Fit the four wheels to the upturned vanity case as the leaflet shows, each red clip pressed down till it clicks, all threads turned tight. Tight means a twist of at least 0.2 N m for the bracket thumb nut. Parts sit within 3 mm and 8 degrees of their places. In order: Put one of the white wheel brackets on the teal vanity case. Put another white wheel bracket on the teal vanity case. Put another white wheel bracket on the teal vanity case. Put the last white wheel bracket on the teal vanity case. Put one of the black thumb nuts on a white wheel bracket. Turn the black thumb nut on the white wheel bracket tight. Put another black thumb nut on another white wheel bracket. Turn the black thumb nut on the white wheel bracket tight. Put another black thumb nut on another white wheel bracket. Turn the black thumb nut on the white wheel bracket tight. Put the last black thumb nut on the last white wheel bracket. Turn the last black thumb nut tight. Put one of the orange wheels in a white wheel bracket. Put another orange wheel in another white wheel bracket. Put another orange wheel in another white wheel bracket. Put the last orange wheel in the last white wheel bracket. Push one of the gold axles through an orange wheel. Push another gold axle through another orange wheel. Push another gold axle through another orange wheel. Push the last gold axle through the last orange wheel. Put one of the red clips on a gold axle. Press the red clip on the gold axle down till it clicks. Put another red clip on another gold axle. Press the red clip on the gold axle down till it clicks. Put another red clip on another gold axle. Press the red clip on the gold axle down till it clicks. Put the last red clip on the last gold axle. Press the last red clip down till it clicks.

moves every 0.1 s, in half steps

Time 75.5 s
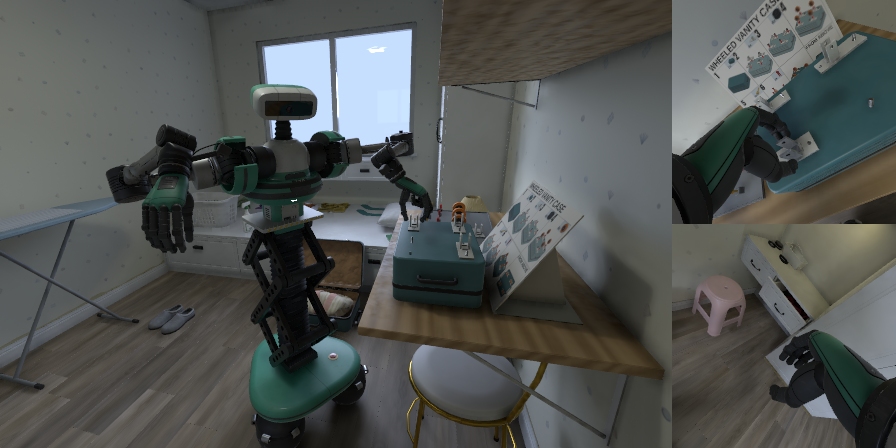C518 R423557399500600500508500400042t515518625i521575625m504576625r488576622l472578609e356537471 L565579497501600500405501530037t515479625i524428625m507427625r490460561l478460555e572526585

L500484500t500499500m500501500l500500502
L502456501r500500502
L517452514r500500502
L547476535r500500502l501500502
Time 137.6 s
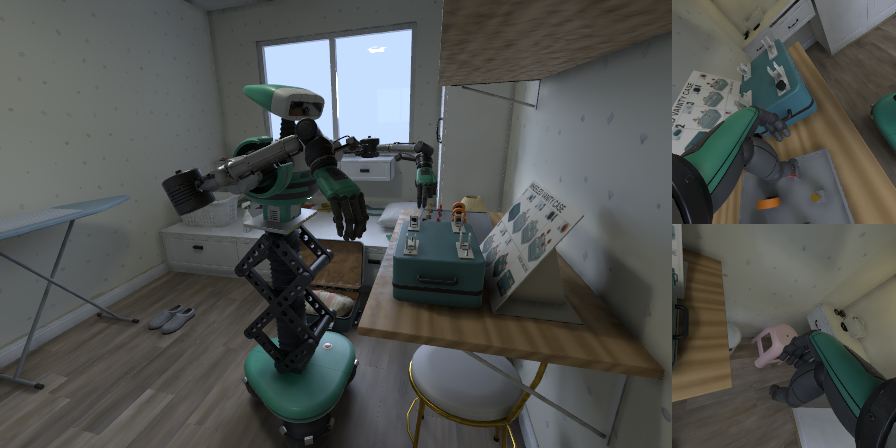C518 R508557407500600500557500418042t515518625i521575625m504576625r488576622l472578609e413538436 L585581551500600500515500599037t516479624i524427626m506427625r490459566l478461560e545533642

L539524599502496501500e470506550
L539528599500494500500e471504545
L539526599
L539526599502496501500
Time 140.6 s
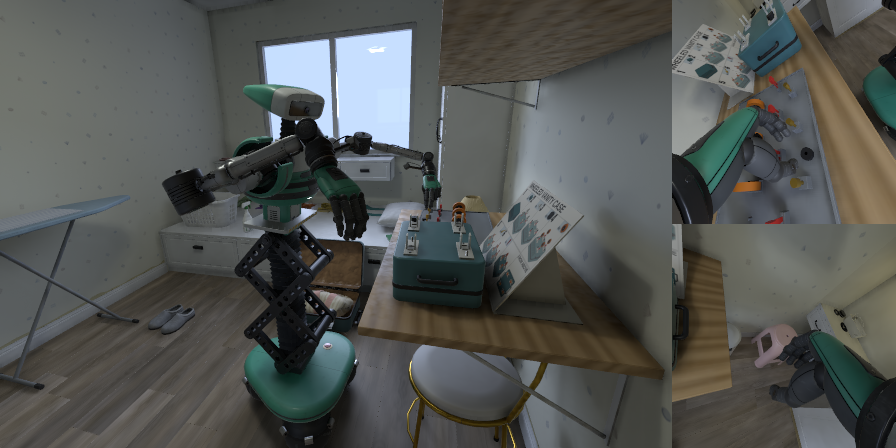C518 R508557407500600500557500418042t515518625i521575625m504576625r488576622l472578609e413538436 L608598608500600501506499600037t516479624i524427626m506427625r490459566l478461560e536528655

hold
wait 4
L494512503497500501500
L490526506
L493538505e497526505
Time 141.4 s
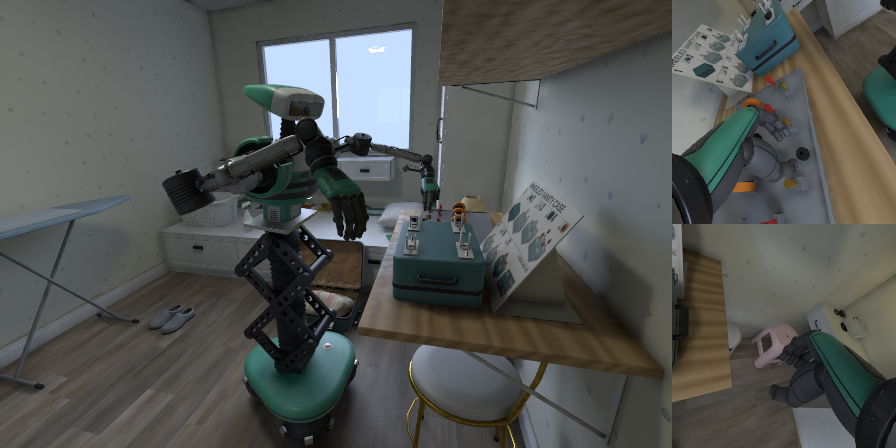C518 R508557407500600500557500418042t515518625i521575625m504576625r488576622l472578609e413538436 L607600608500600500506500600037t516479624i524427626m506427625r490459566l478461560e535529655

L499546502500498500500e503530499
L499550502e504530497
L500546500e506524494
L500536500e502522496
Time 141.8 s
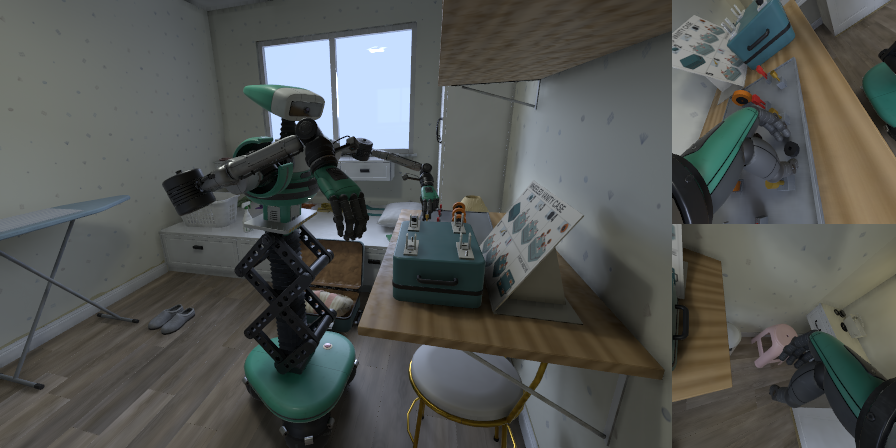C518 R508557407500600500557500418042t515518625i521575625m504576625r488576622l472578609e413538436 L606612608500600500505500600037t516479624i524427626m506427625r490459566l478461560e536535655

L500524500e502512496
L499512502
hold
hold
L500500500t499496500i500505500m500504500
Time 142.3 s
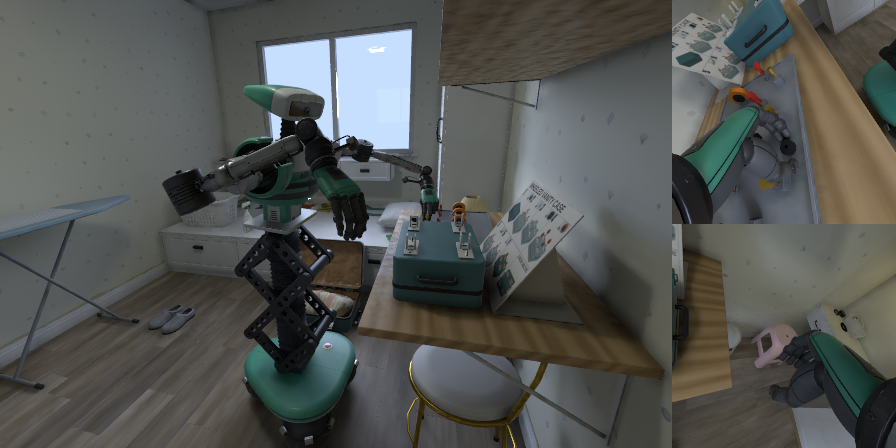C518 R508557407500600500557500418042t515518625i521575625m504576625r488576622l472578609e414538436 L606614608500600500505500600036t516479624i524427626m506427625r490459566l478461560e536537654

hold
Lt500496500i500506500m500504500
Lt500496500i500506500m500504500
Lt500496500i500506500m500504500
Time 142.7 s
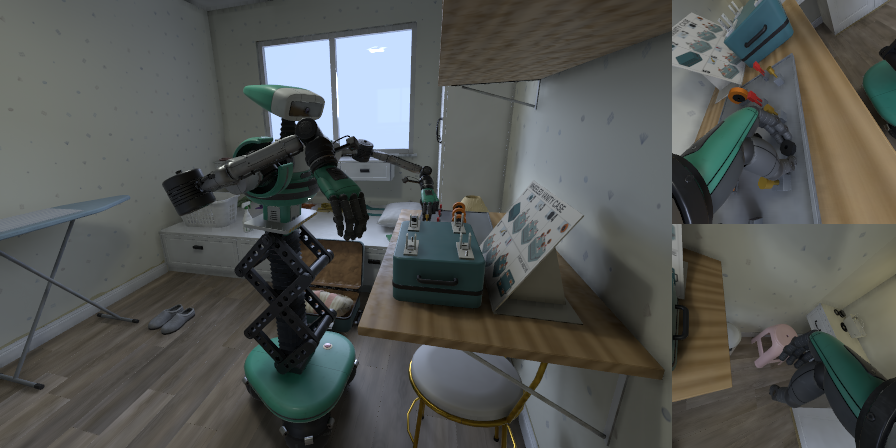C518 R508557407500600500557500418042t515518625i521575625m504576625r488576622l472578609e414538436 L606614608500600500505500600024t515473624i524435626m506433625r490459566l478461560e536537654

Lt500496500i500506500m500504500
Lt500498500m500504500
Lt500501500i500501500m500504501
Lm500504500
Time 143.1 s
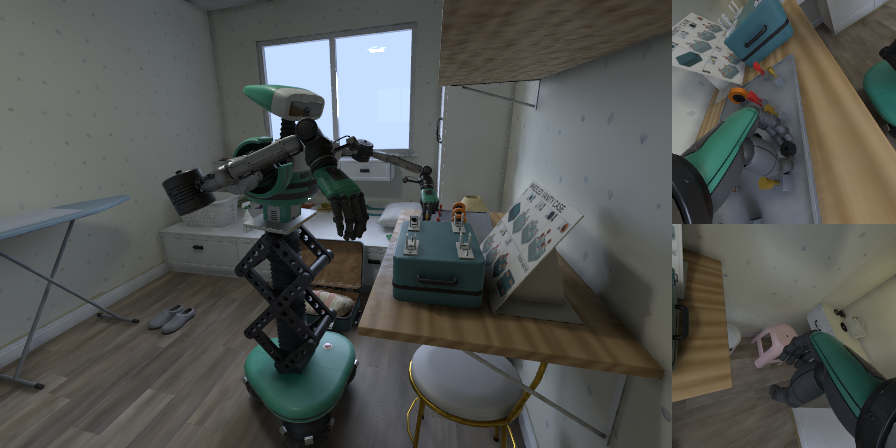C518 R508557407500600500557500418042t515518625i521575625m504576625r488576622l472578609e414538436 L606614608500600500505500600021t515474625i524437626m506438626r490459566l478461560e536537654

Lm500505500
Lm500506500
Lt500494499i499504499m500501499
Lt501489497i499506498m500501498r500500498l501500498
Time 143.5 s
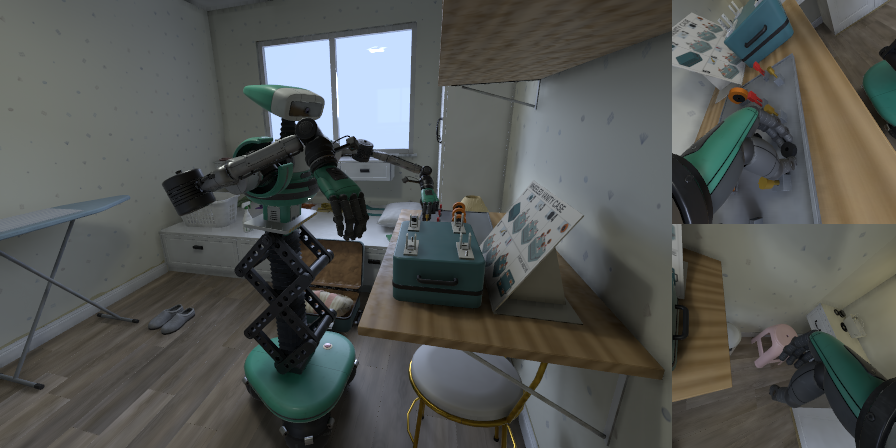C518 R508557407500600500557500418042t515518625i521575625m504576625r488576622l472578609e414538436 L606614608500600500505500600019t515474625i524439626m506440626r490459566l478461560e536537654

Lr500500497
Lt501490498m500504499l501500497
Li499506498m500504498r500500497
Lr500500497l500500497
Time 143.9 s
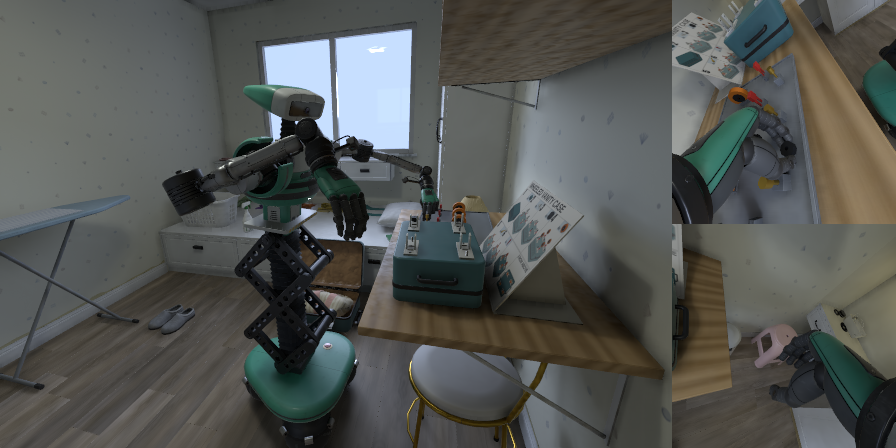C518 R508557407500600500557500418042t515518625i521575625m504576625r488576622l472578609e414538436 L606614608500600500505500600018t515472624i524439625m506440625r490459562l479461556e536537654

Lr500500497
Lt501490498m500503499r500500497l500499498
L500490500r500499497l500499498
L500472500
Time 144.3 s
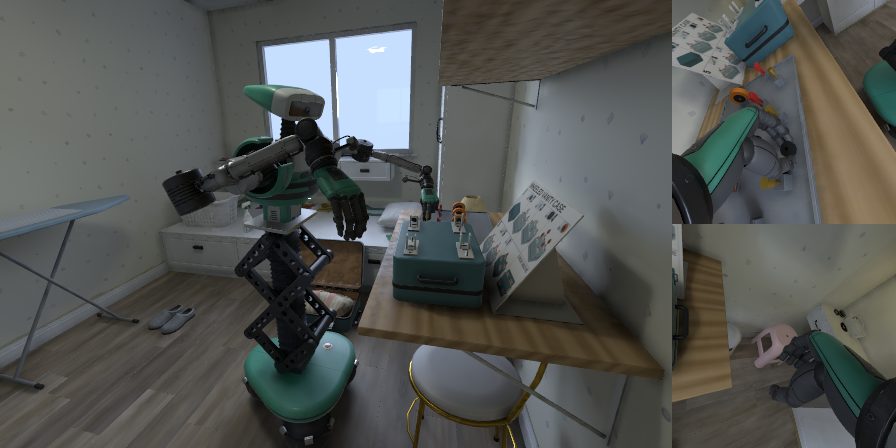C518 R508557407500600500557500418042t515518625i521575625m504576625r488576622l472578609e414538436 L607613608500600500505500600018t515472624i524439625m507440625r490459558l479460553e536537654

L498456499r499499498l500499498
L498444499
L500428500
L500412500r500499499l500499499
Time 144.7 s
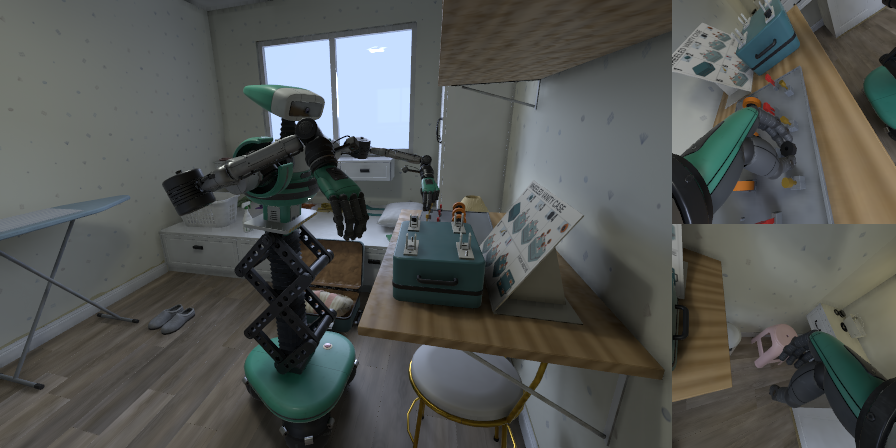C518 R508557407500600500557500418042t515518625i521575625m504576625r488576622l472578609e413538436 L606602608500600500505500600018t515472624i524439625m507440625r490458557l478459552e534533657

L498404499e490472510
L498400499e495468504
L500400500e494472503
L500402500500502500500e498476499
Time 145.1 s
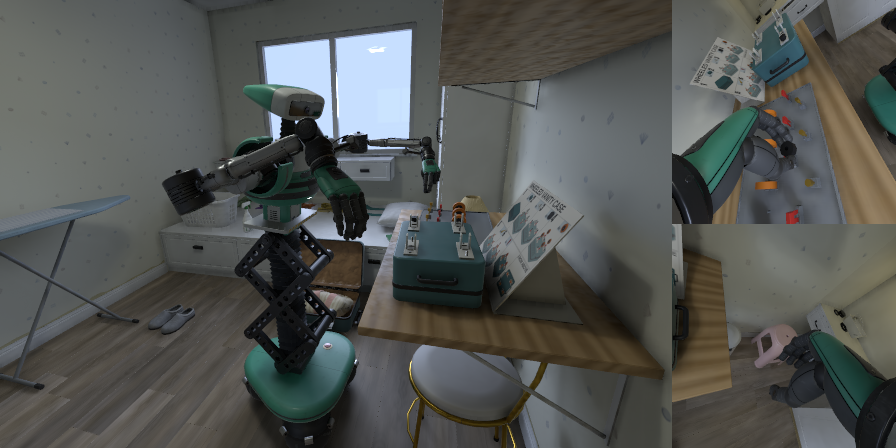C518 R508557407500600500557500418042t515518625i521575625m504576625r488576622l472578609e413538436 L606577608500600499505501600018t515472624i524439625m507440625r490458556l478458551e532527659

L500406500e501476494
L500408500
L498422499
L498442499
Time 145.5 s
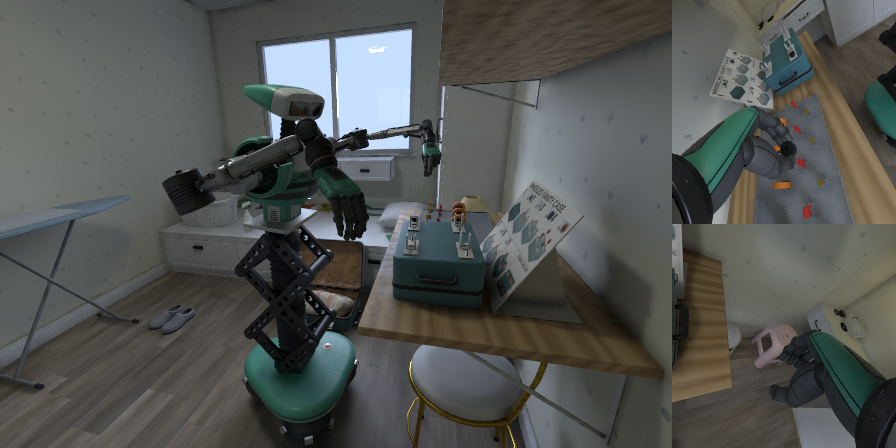C518 R508557407500600500557500418042t515518625i521575625m504576625r488576622l472578609e413538436 L606559608500600499506501600018t515472624i524439625m507440625r490458556l478458551e532523658

L500466500
L500486500
hold
hold
hold
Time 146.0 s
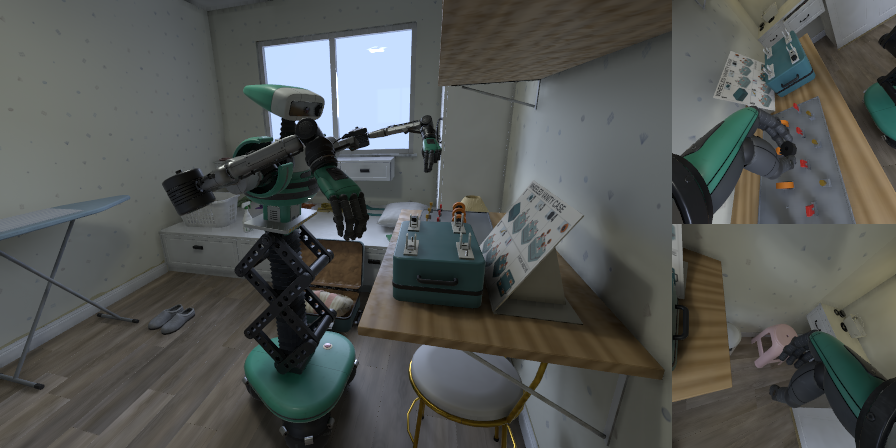C518 R508557407500600500557500418042t515518625i521575625m504576625r488576622l472578609e413538436 L606556608500600499506501600018t515472624i524439625m507440625r490458556l478458551e533521657

B504499495
B512496487
B520494479
B527492472
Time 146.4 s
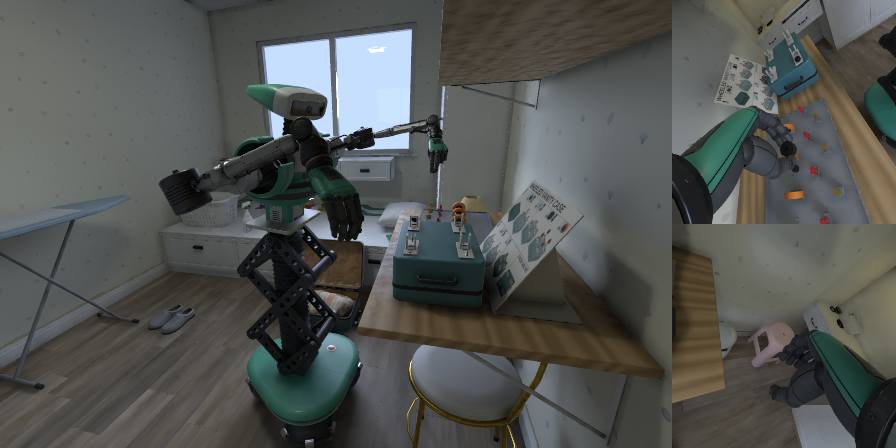C518 R505556402500600500553500415042t515518625i521575625m504576625r488576622l472578609e413538435 L612556597500600499510501599018t515472624i524439625m507440625r490458556l478458551e540521651

B532490466
B536488462
B537487460
B536487461
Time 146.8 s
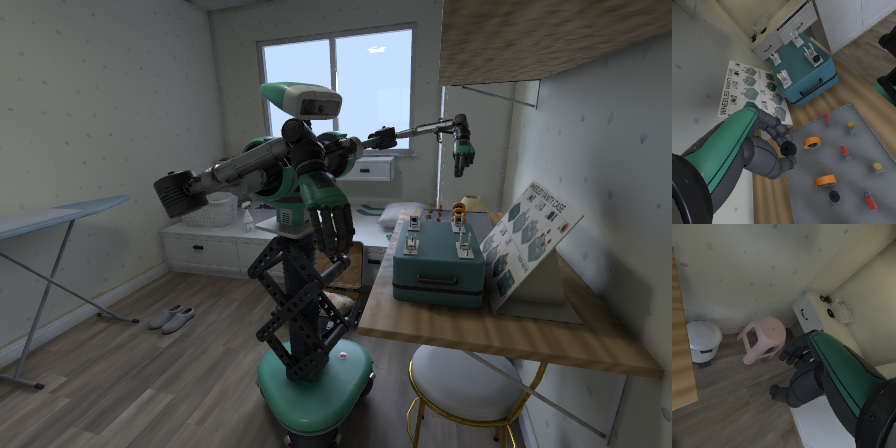C518 R501557387500600500544500410042t515518625i521575625m504576625r488576622l472578609e411538430 L627556571500600499520501598018t515472624i524439625m507440625r490458556l478458551e562521630

B534489463
B530490467
B525492473
B518495481
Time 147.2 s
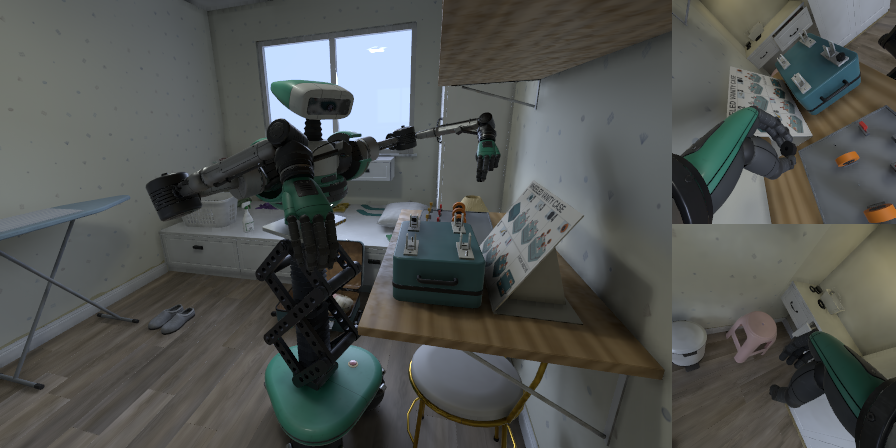C518 R494557373500600500534500406042t515518625i521575625m504576625r488576622l472578609e409538425 L639556542500600500531500595018t515472624i524439625m507440625r490458556l478458551e579521610

B509498490
hold
hold
hold
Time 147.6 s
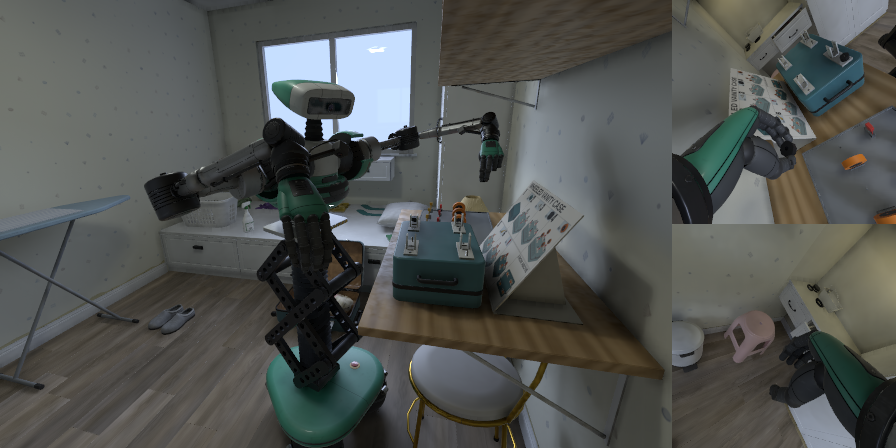C518 R492556373500600500533500406042t515518625i521575625m504576625r488576622l472578609e409538425 L640556540500600499532501595018t515472624i524439625m507440625r490458556l478458551e582521606

hold
hold
hold
hold
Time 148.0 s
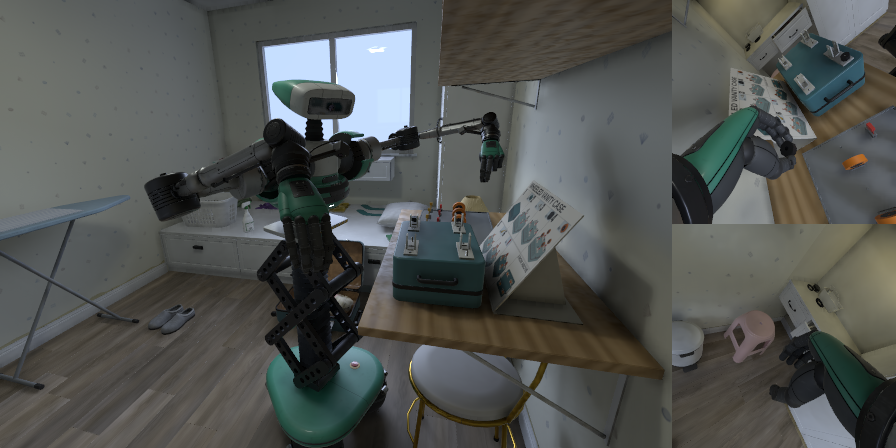C518 R493557372500600500533500406042t515518625i521575625m504576625r488576622l472578609e409538425 L640556540500600500532501595018t515472624i524439625m507440625r490458556l478458551e582521607

hold
L485498481
L469500456
L454502434500502500500t502490497m499503499r500499500
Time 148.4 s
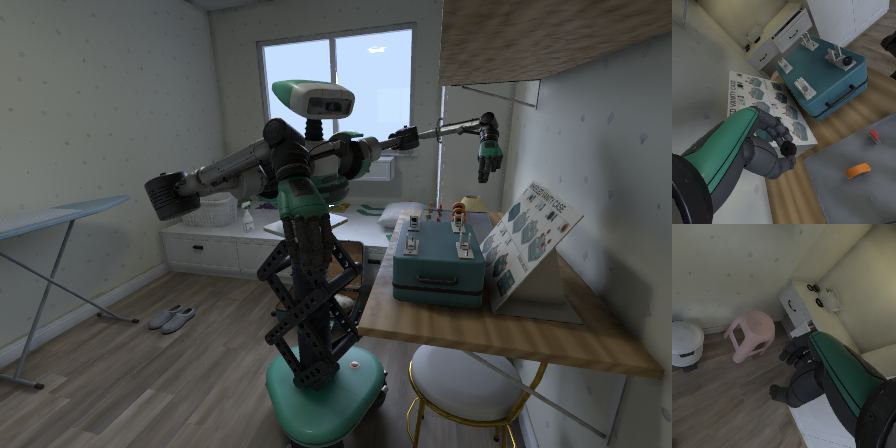C518 R492556372500600500533500406042t515518625i521575625m504576625r488576622l472578609e409538425 L636556534500600500532500595018t515472624i524439625m507440625r490458556l478458551e582522607

L445502422
L440504415500502500500e506492485
L440506415500504500500t502489498m500504499e507486479
L440508415t502488497i499507498e511488472
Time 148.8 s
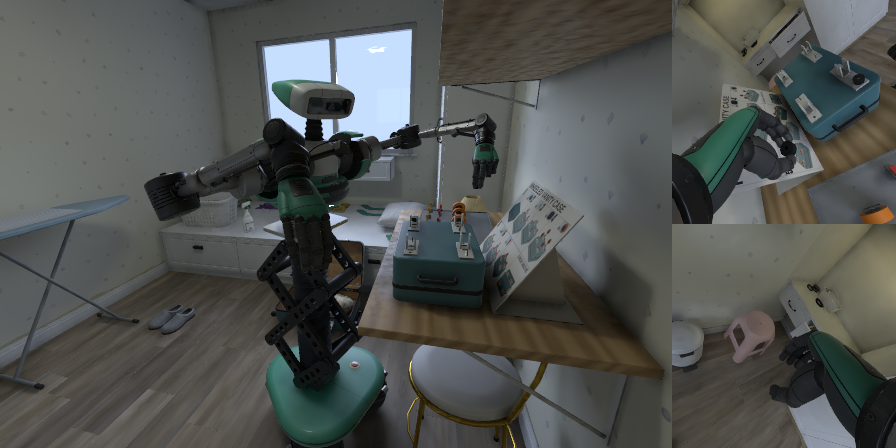C518 R492556372500600500533500406042t515518625i521575625m504576625r488576622l472578609e409538425 L623558515500600500534500594018t515472624i524438625m506440625r490457556l478458551e583520603

L440512415499504502500t502487497i499508498m500505498e510490469
L440516415t502488497m500504498
L440518415497502501500t502487497m500505498
L441522416497504501500
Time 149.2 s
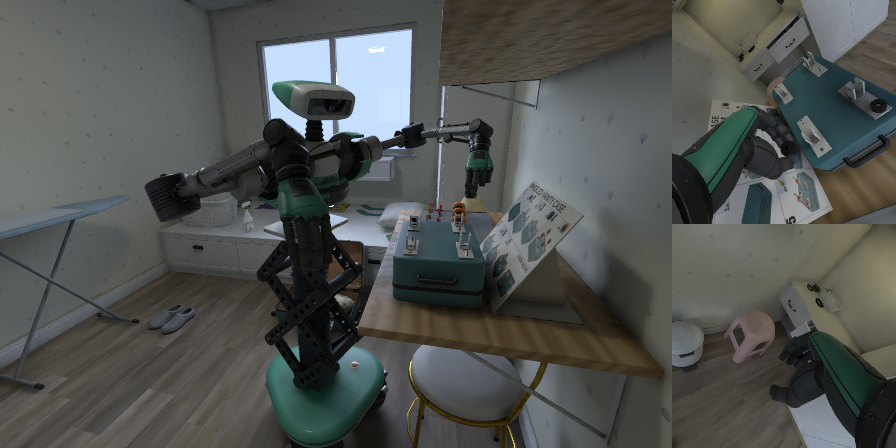C518 R492557372500600500533500406042t515518625i521575625m504576625r488576622l472578609e409538425 L609562496499600500536501593017t515472624i524439626m506440625r490457556l478458551e586518595

L442530418e512490449
L447542426500502500500
L455550437
L472552460
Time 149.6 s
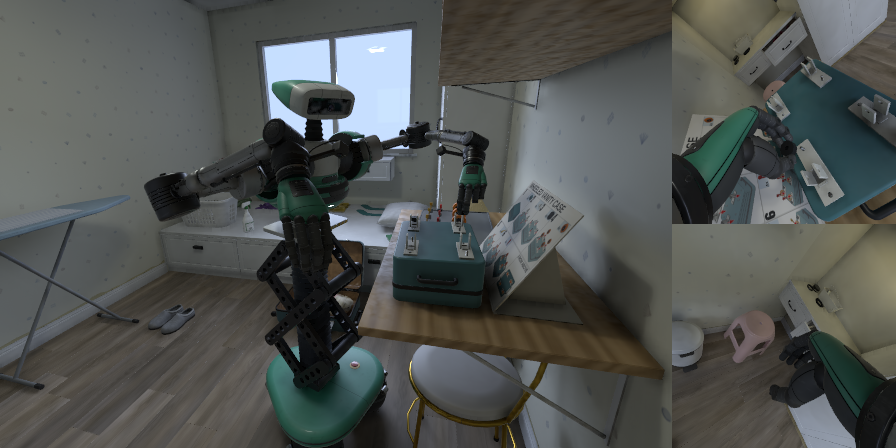C518 R492557372500600500533500406042t515518625i521575625m504576625r488576622l472578609e409538425 L599571481499600500538500593017t515471624i524438626m506440625r490457556l478458551e588518584

L488542480497500501500
L496524495t501489497m500504499
L499508502t501491498i499507498m500503499
hold
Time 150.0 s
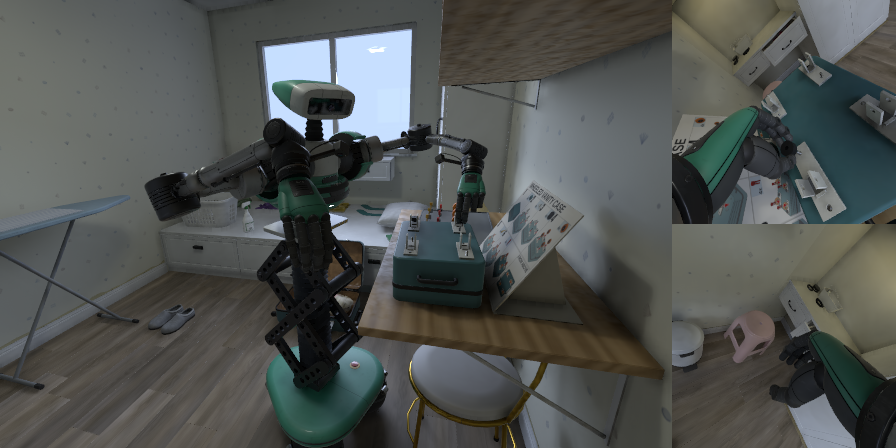C518 R492557372500600500533500406042t515518625i521575625m504576625r488576622l472578609e409538425 L598576480499600499538501593018t515472624i524438626m506440626r490457556l478458551e589520582

hold
hold
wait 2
L499502502
L496506503502500501500
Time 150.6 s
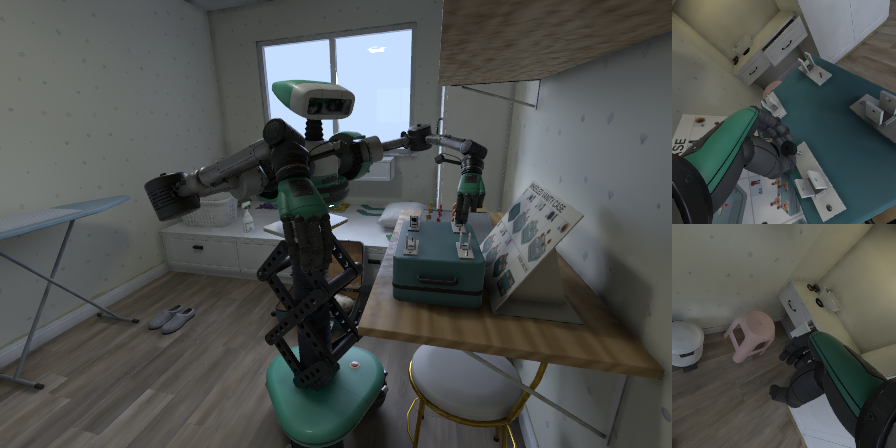C518 R492557372500600500533500406042t515518625i521575625m504576625r488576622l472578609e409538425 L598576480499600499538501593018t515472624i525439626m506440625r490457556l478458551e589520583

L496508503
L499510502
L499510502
L500510500
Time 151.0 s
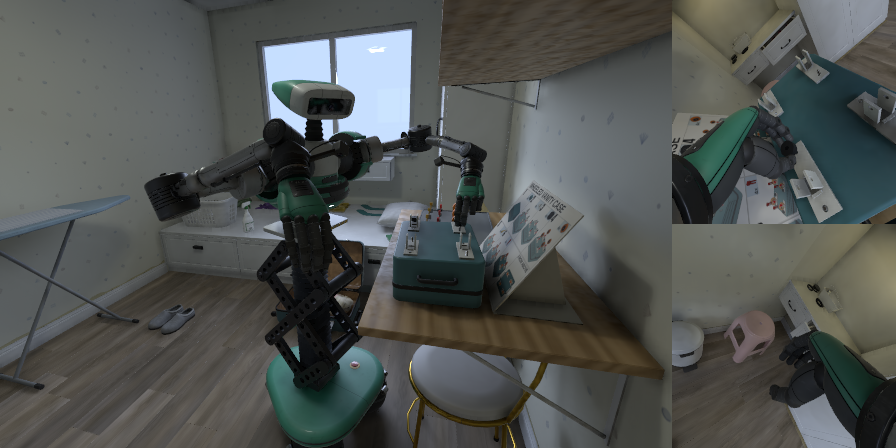C518 R492557372500600500533500406042t515518625i521575625m504576625r488576622l472578609e409538425 L597578480498600500538501593018t515472624i525439626m506440625r490457556l478458551e589521583

L502508496
L502508496
L500506500
L500508500t501489497i498507498
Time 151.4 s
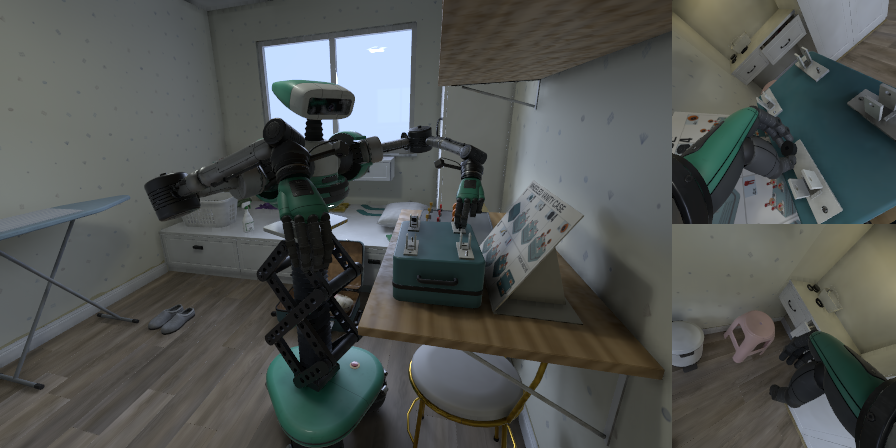C518 R492557372500600500533500406042t515518625i521575625m504576625r488576622l472578609e409538425 L598580480498600500538501592018t515472625i525439626m506440625r490457556l478458551e590522582

L500510500t501490497i498506498
L500512500
L500508500m500502499
L500500500t501488497i499507498
Lm500502499
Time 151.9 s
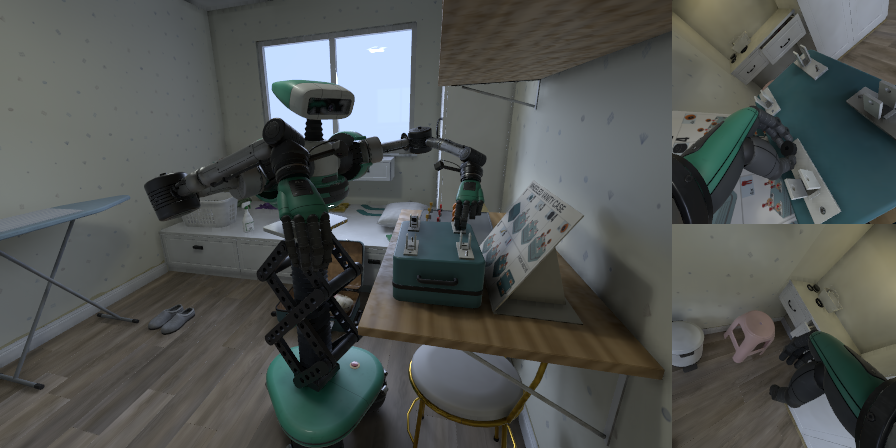C518 R492556372500600500533500406042t515518625i521575625m504576625r488576622l472578609e409538425 L598582480498600500538501592018t515472624i524439626m506441625r490457556l478458551e590522582

L501500498
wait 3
Lt500490497i498506498
Lt500496499i499502499m500501500
Lt500501500i500499500m500499500
Lt500501500
Lt500501500i500498500m500498500
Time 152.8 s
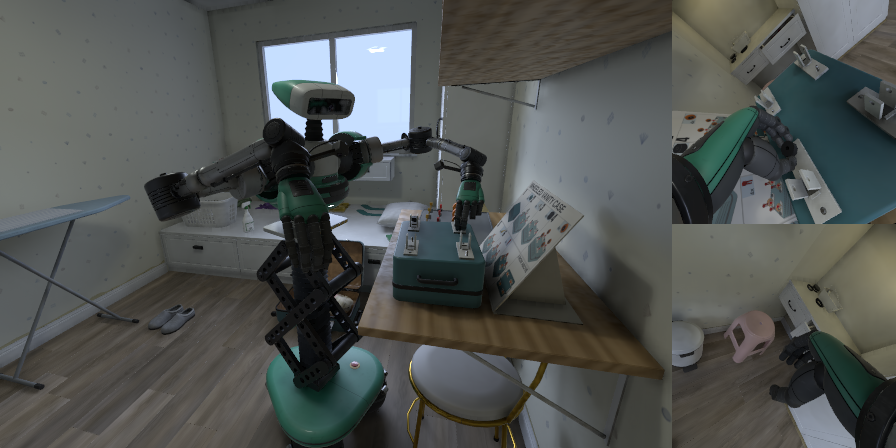C518 R492557372500600500533500406042t515518625i521575625m504576625r488576622l472578609e409538425 L598582480498600500538501592021t515474624i524438626m506440625r490457556l478458551e590522582

Lt500502500i500498500m500497500
Lt500504500i500495500m500494500
Lt500506500i500492500m500491500r500500503l500500503
Lt500503500r500502506l501502505
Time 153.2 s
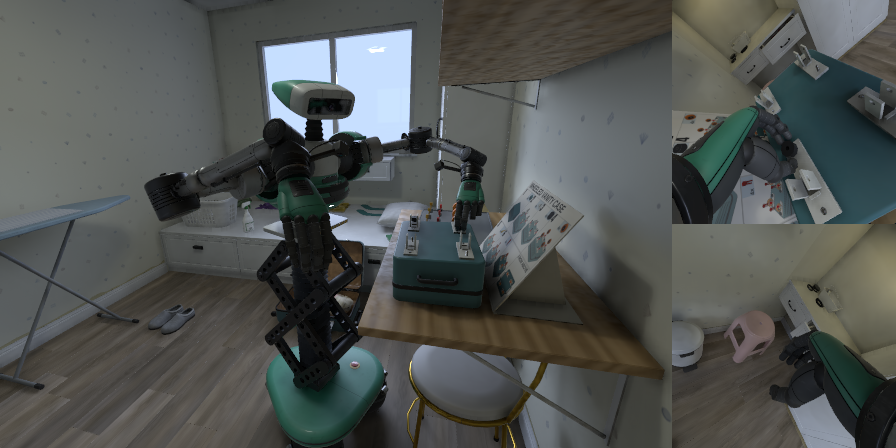C518 R492557372500600500533500406042t515518625i521575625m504576625r488576622l472578609e409538425 L598582480498600500538501592033t515479624i524431626m506432625r490457558l478458553e590523582

Lt500499500r500501503l501503504
Lt500499500i500498500m500498500r500502505l501502504
Lt500503500i500496500m500495500r500501505l500501504
L499500497r500502503l500500503
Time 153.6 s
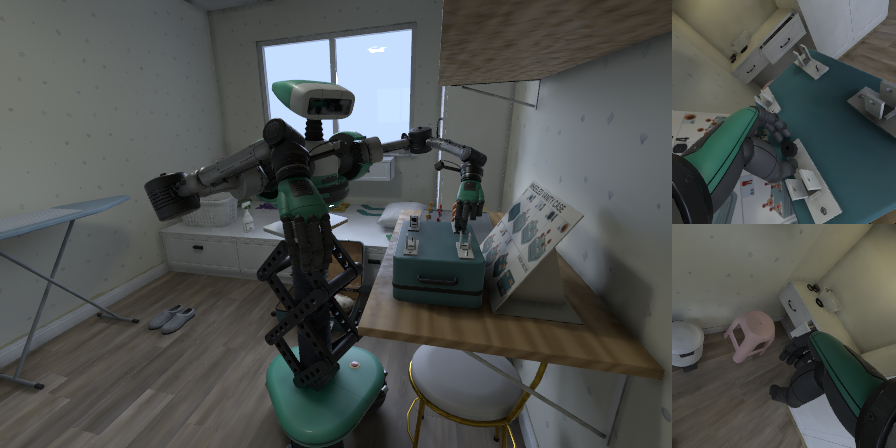C518 R492557372500600500533500406042t515518625i521575625m504576625r488576622l472578609e409538425 L598582480498600500538501592036t515479624i524428626m506428625r490459564l479461558e590523582

L497500494r500500502
L497498494
L495498493
L494498490
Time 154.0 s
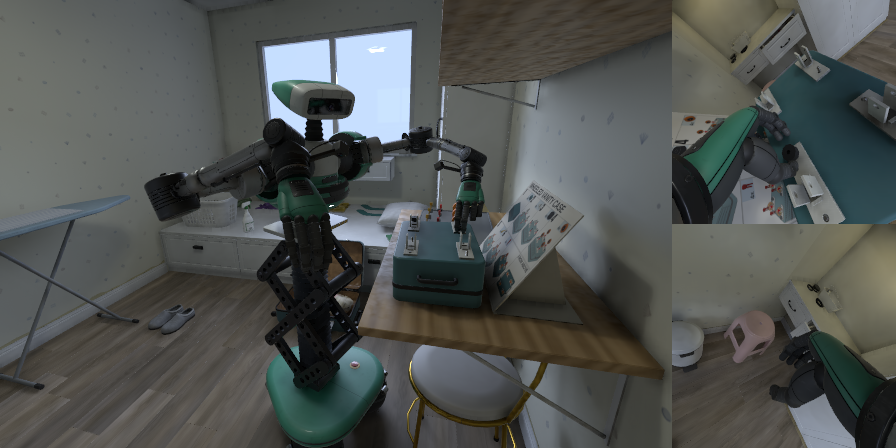C518 R492557372500600500533500406042t515518625i521575625m504576625r488576622l472578609e409538425 L597582478498600500538501593042t515482624i524425626m506425625r490460566l479461559e590522581

L499498486501502498500
L507498479
L508500473499500497500t500497500
L503500470t499494500
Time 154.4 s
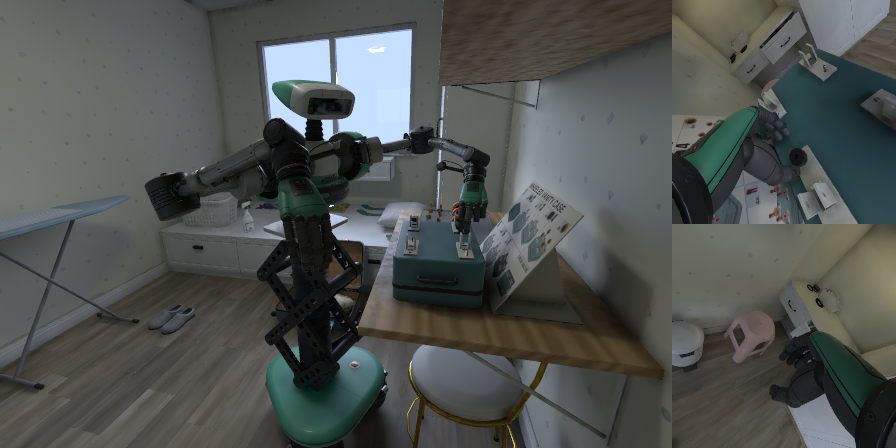C518 R492556372500600500533500406042t515518625i521575625m504576625r488576622l472578609e409538425 L598581475500600500539500592048t515487625i524425626m506425625r490460566l479461559e590522577

L489500469t500492500
L477500471t501491500
L466498486t503492500
L462498507t504494499e498486512
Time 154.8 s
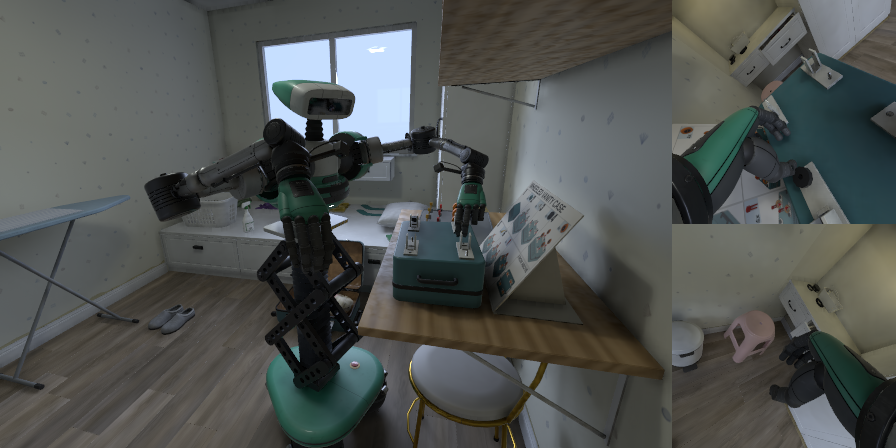C518 R492557372500600500533500406042t515518625i521575625m504576625r488576622l472578609e409538425 L594582469500600500539500592039t513479625i524425626m506425625r490460566l479461559e590522573

L475500525t503498499
L491500534t502502500
L505502532t500505501
L518502526t499508501
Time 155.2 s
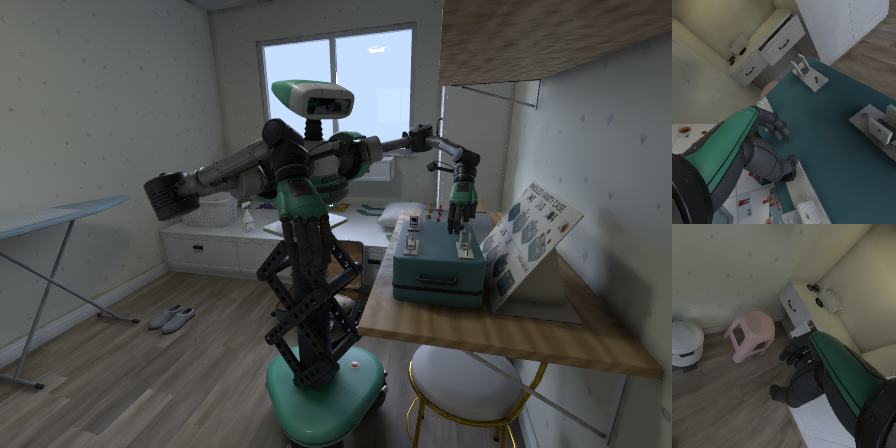C518 R492557372500600500533500406042t515518625i521575625m504576625r488576622l472578609e409538425 L591581475500600500539500592034t519473623i524425626m506425625r490460566l479461559e590521578

L526502514t497510501
L531502506t494511501
L531502497t491510501
L530500487t488507500
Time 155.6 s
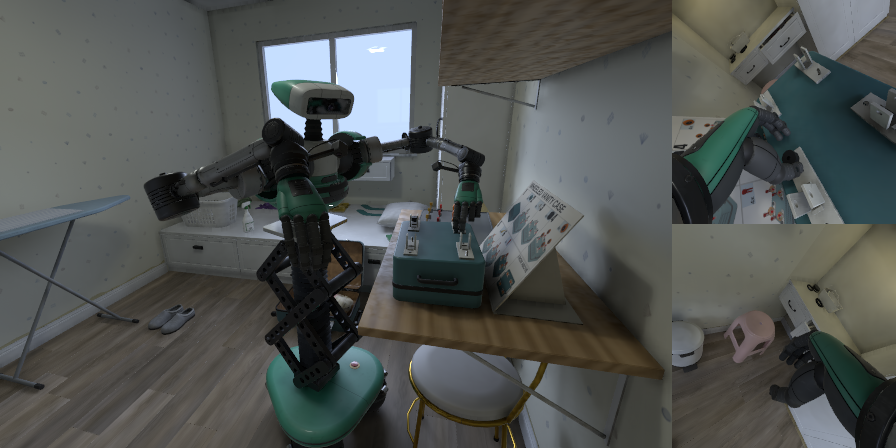C518 R492556372500600500533500406042t515518625i521575625m504576625r488576622l472578609e409538425 L596582477500600500538500592048t519488625i524425626m506425625r490460566l479461559e590522579

L521500475t489500500
L506500469t493497499
L489500471t501495500
L477498476t504495500e499490477
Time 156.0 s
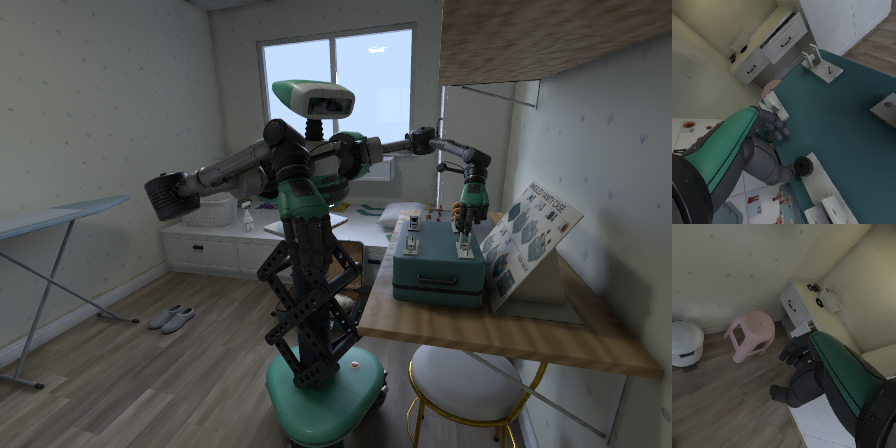C518 R492557372500600500533500406042t515518625i521575625m504576625r488576622l472578609e409538425 L597582470500600500539500592045t510485624i524425626m506425625r490460566l479461559e590523574

L471498491t505496500
L467500507t506497500
L473502524t507499500
L487502536
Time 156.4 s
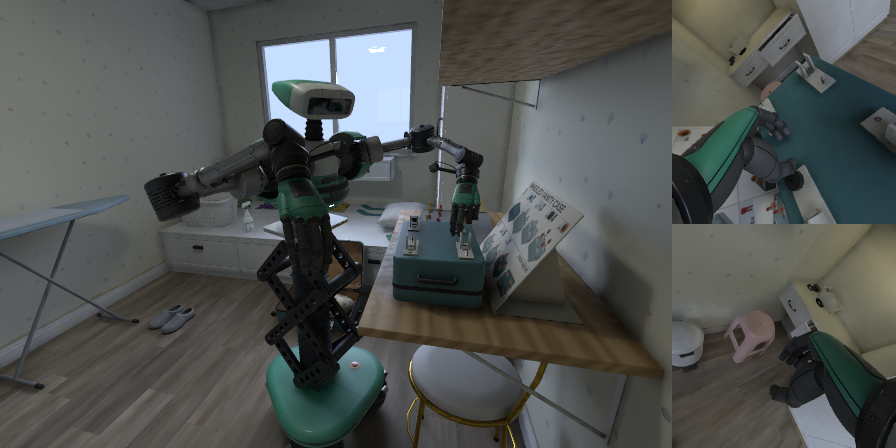C518 R492557372500600500533500406042t515518625i521575625m504576625r488576622l472578609e409538425 L591581472500600500539500592036t515476623i524425626m506425625r490460566l479461559e590521575

L505502537t505505501
L518502530t502508501
L526502519t499509501
L530502507t496509501
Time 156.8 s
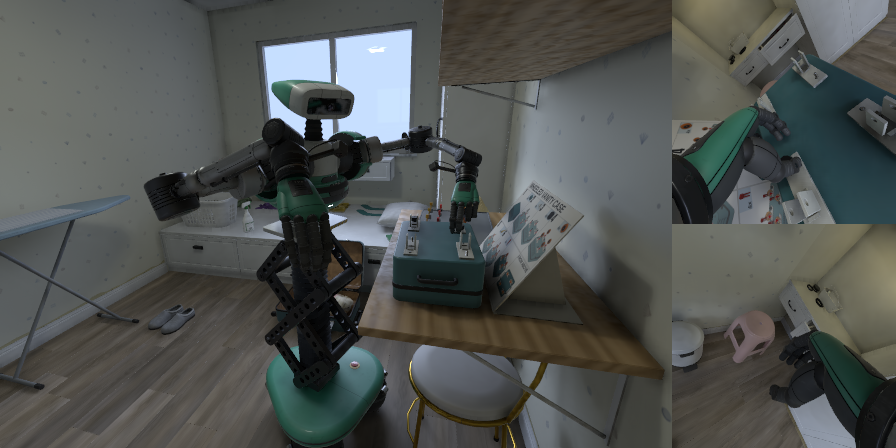C518 R492556372500600500533500406042t515518625i521575625m504576625r488576622l472578609e409538425 L593582477500600500539500592041t523481624i524425626m506425625r490460566l479461559e590522580

L530502496t494507501
L526500487t491504500e502498480
L517500477t490499500
L506500472t492495499
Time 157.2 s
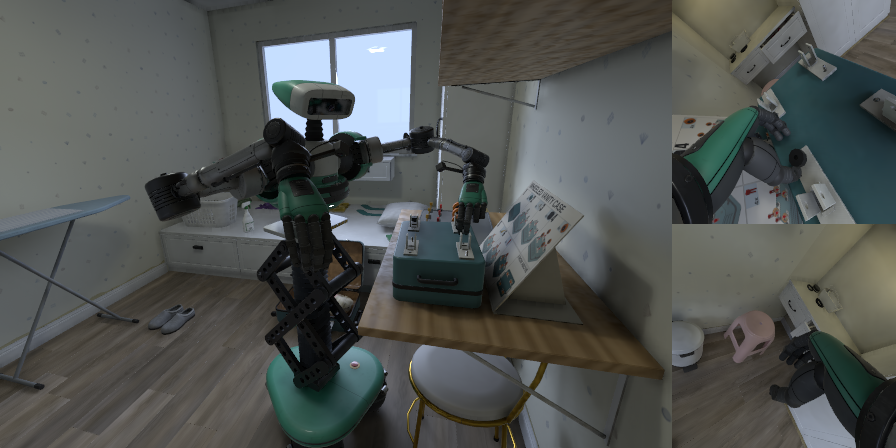C518 R492557372500600500533500406042t515518625i521575625m504576625r488576622l472578609e409538425 L598582475500600500538500592051t516491625i524425626m506425625r490460566l479461559e590522577

L491500470t495492499
L478500474t499493500
L469498490t501494500
L467498507t503496500
